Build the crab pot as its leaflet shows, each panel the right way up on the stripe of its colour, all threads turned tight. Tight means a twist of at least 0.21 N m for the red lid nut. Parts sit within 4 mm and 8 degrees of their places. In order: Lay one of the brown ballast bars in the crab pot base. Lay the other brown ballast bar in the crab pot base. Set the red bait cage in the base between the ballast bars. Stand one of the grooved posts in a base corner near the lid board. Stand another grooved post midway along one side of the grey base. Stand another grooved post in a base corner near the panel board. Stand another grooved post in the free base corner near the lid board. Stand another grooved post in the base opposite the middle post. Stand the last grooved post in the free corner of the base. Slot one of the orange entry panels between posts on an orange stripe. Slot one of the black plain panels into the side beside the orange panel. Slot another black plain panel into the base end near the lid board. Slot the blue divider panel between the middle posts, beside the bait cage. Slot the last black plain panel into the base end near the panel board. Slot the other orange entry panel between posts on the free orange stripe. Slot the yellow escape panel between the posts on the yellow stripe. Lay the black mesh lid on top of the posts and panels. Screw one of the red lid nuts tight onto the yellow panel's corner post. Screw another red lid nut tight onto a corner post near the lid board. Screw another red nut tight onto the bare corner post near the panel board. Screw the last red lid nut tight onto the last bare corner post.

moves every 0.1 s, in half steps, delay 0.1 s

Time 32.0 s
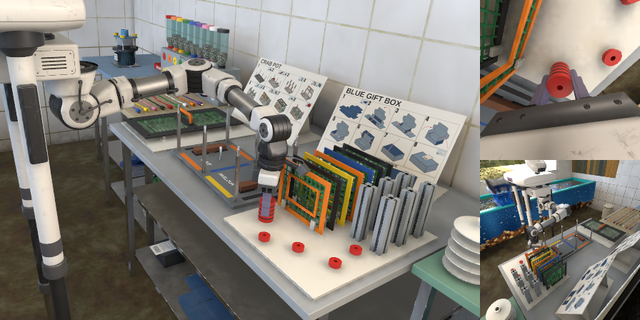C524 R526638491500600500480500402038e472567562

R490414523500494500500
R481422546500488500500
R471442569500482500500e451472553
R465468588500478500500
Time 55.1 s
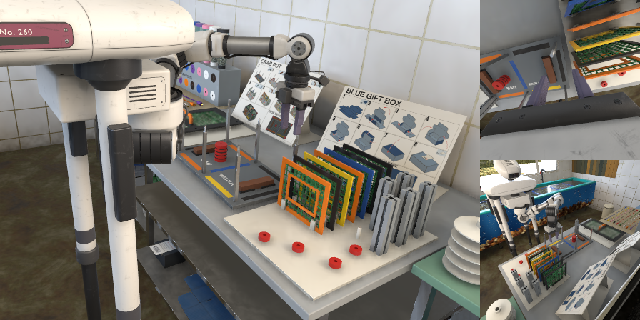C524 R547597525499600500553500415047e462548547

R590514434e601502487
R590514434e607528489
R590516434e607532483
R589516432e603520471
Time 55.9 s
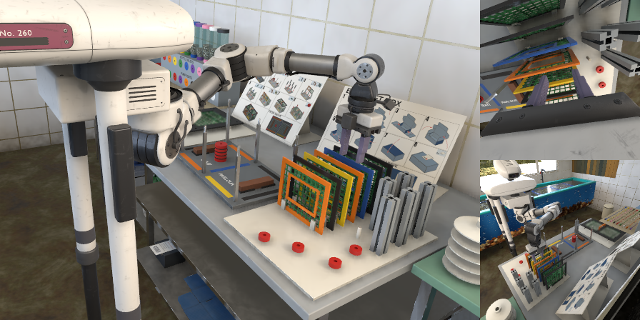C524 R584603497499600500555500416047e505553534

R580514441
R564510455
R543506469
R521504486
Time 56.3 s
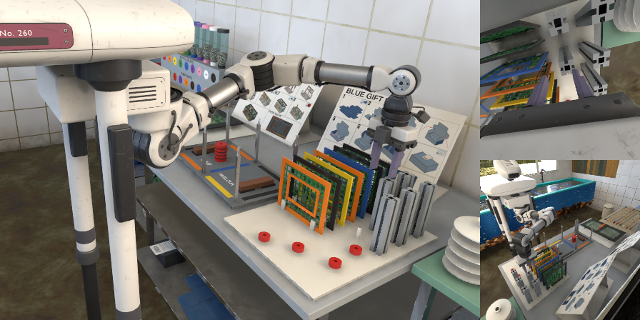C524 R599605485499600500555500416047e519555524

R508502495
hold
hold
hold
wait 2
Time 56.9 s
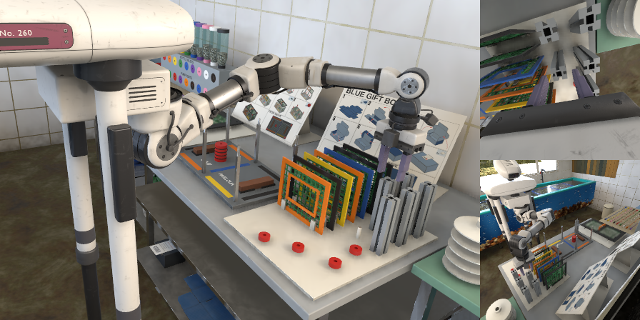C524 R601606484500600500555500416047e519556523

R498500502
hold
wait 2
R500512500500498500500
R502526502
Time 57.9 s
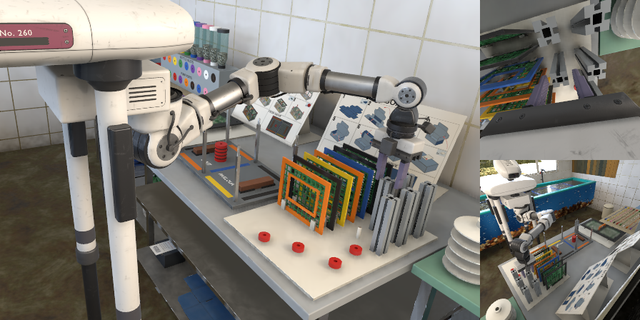C524 R601614485500600500556500417047e520559525

R500534500
R500528500
R500518500
hold
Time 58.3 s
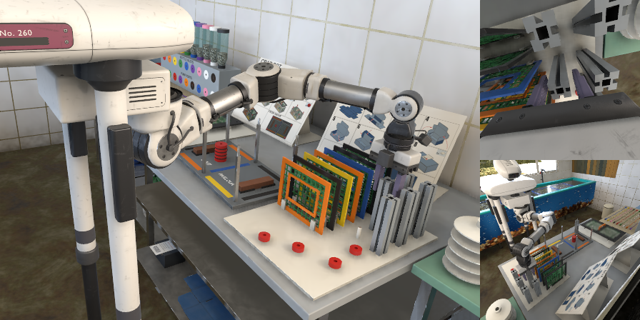C524 R601620485500600500556500417047e520562525

hold
R500498500500500500460
R500498500500500500460
R500500500500500500460
R500500500
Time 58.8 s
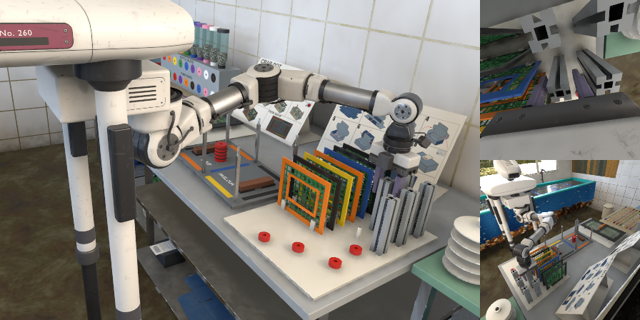C524 R601621485500600500556500417036e520562525

R500500500500500500460
R500500500500500500470
hold
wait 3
R500480500
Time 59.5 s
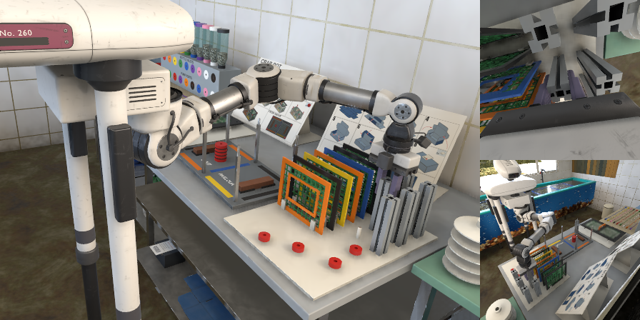C524 R601621485500600500556500417030e520562525

R500454500
R500424500
R498406500
R492394503
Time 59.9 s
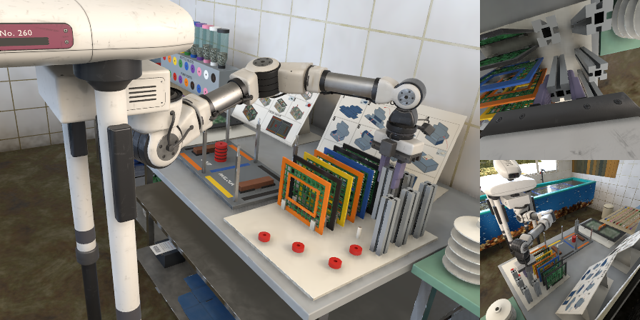C524 R600604485500600500556500417030e519556523

R485392508
R470396517
R454406525
R437422535
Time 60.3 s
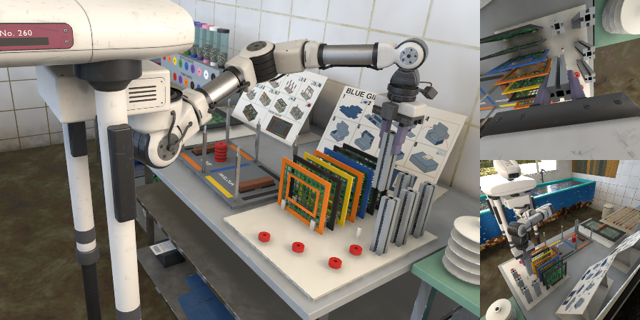C524 R595585488500600500556500417030e513545524

R422440542500502500500
R411460550e419484551
R407476552
R403488553
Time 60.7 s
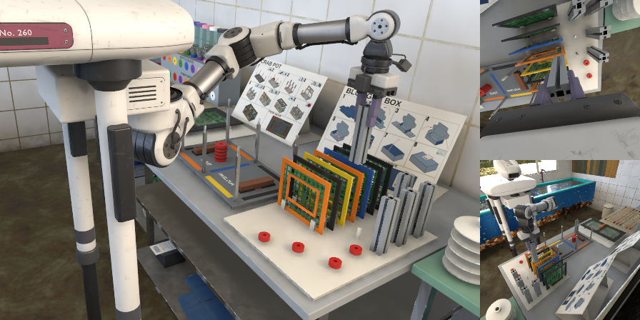C524 R577576498501600500555500416030e497541533

R403494553
R401498555500502502500
R401498555
R403498555
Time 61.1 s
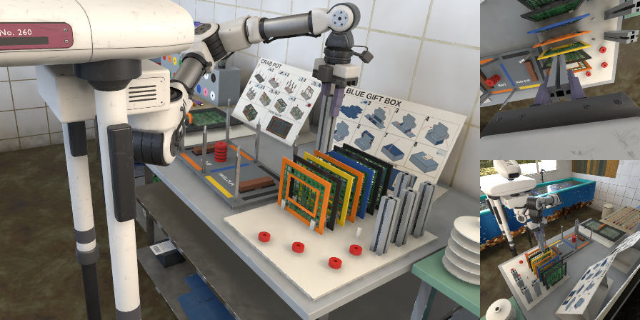C524 R557575509500600501554500416030e476541542

R403498555
R401498555498502500500e402528523
R401496553
R403498555
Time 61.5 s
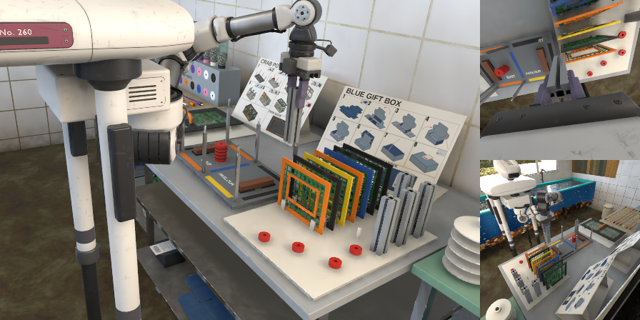C524 R536574521501600500553500415030e455546547

R403498555e395512493
R401496555500502502500e389500480
R401496553e388492468
R403496553e393496463
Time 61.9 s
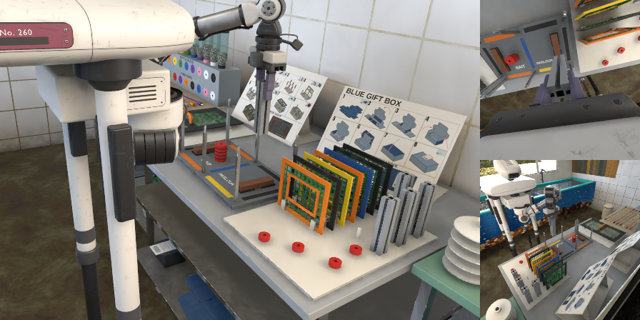C524 R516573532500600500553500415030e432547543

R403496553e399494456
R403496555500502500500e404498452
R403496553e410496445
R407496552e422498446
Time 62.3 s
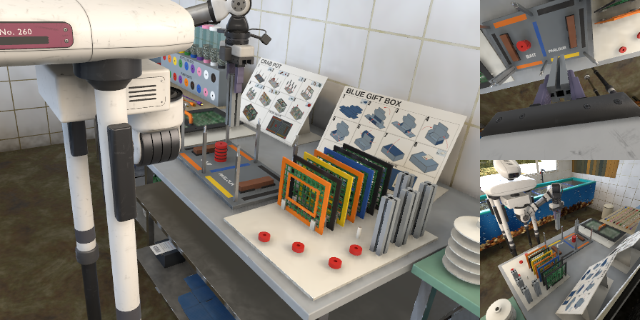C524 R493573545501600500552500414030e411547533

R413496548e439504456
R432498537e454500463
R454498525e470486465
R477498512e486484477
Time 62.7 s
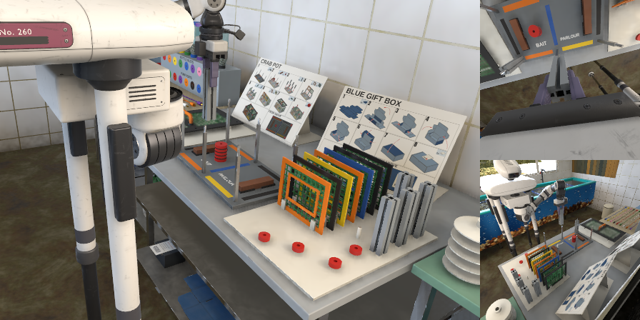C524 R480572552500600500552500415030e401546525

Re495492490
hold
hold
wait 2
R502510502500502500500
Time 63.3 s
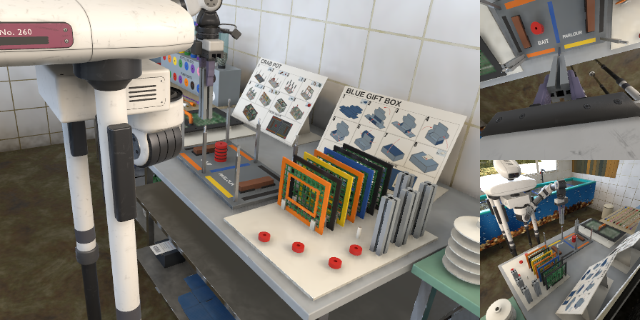C524 R480572552500600500552500415030e400545523

R502520502
R500522502
R500516502
R500514500
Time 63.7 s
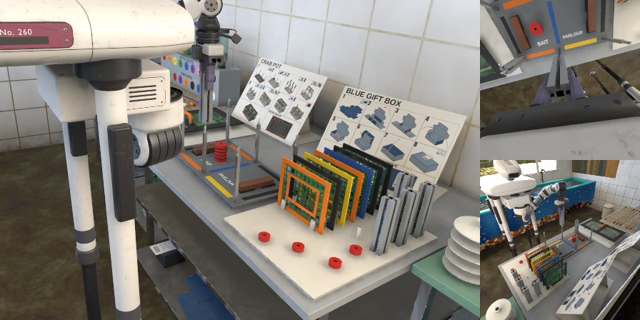C524 R480576552500600500551500414030e399547524

R500512500
R500508500
R500502500
hold
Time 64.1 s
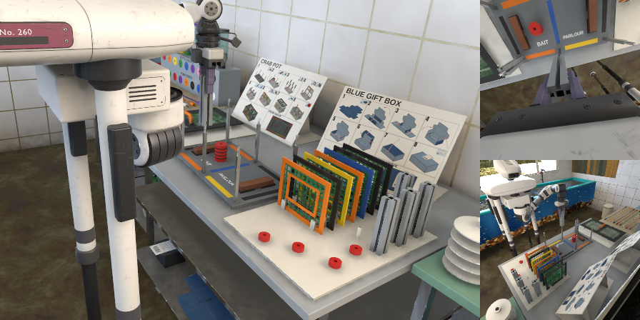C524 R480578552500600500551500414030e399548524

hold
R500514500
R500532500
R500546500
R500556500
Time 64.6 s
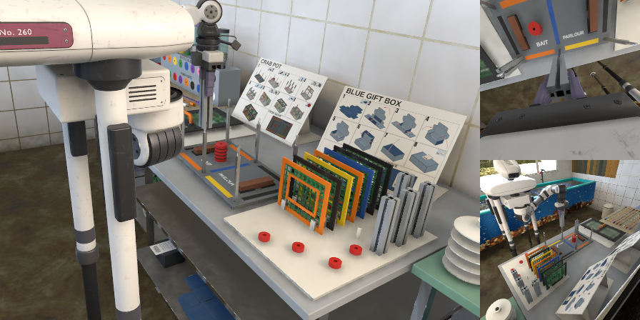C524 R480584552500600500551500414030e398551525

R500572500
R500588500
R500594500
R500592500
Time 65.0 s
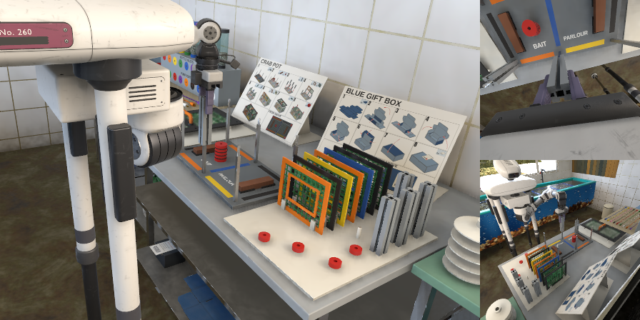C524 R480601552500600500551500414030e395559526

R500584500
R500572500
R500550500
R500530500
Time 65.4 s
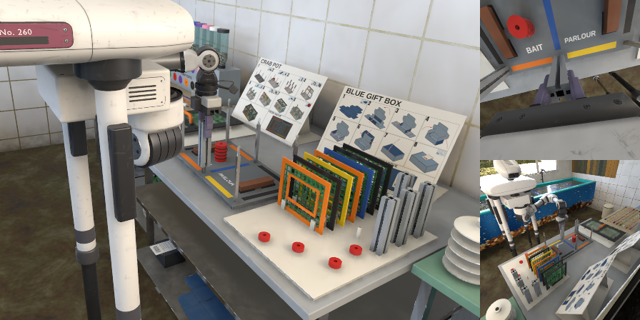C524 R480616553500600500551500414030e394566527

R500518500
R500514500
hold
hold
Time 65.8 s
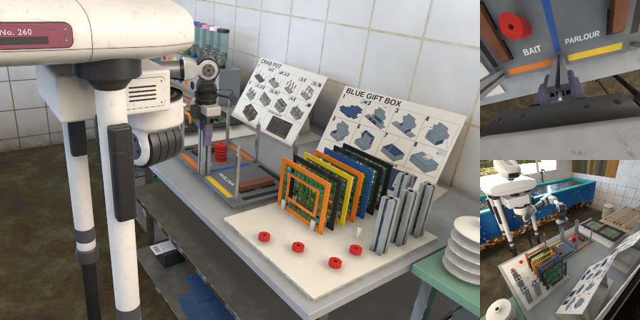C524 R480619553500600500551500414030e394568527

R500502500500500502514
hold
R500502500500500500500
hold
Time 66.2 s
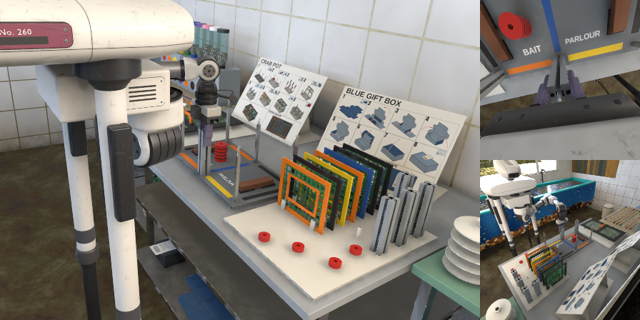C524 R480619553500600500551500414038e394568527

hold
hold
R500496500
R500480500
R500458498
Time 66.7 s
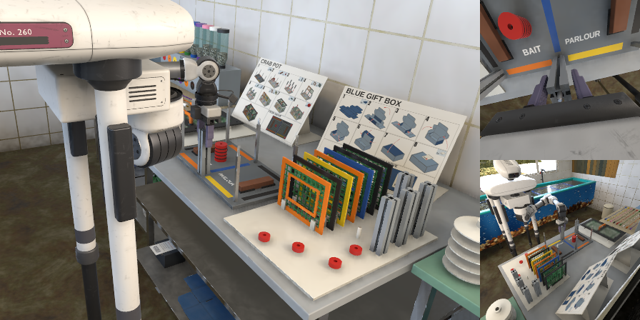C524 R480618553500600500551500414044e394567527

R506430497
R513410495
R529404489
R546410481
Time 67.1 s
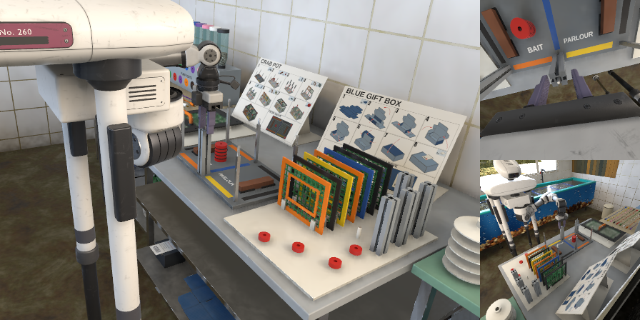C524 R482603552500600500551500414044e397558527

R569428472
R585450465
R596476460500498500500
R600494459500498500503e587478543
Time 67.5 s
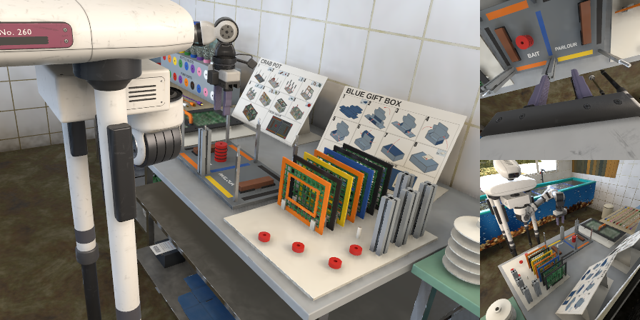C524 R497590545500600500551500414044e412547534

R602506459e591490545
R602514459
R600516457e599502540
R600516457e603516539
